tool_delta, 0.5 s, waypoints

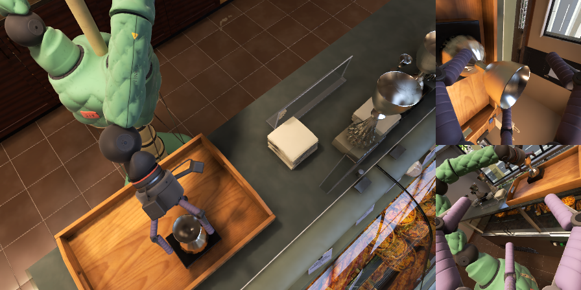R -608 528 433, 92 7 -38, -39 12 -91, 102. L -79 656 114, 51 64 -58, 74 -66 -9, 102. Camera 799, -3 90 44, 100 4 0

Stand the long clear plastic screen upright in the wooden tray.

R500499498500500500500 L555529423494514487461
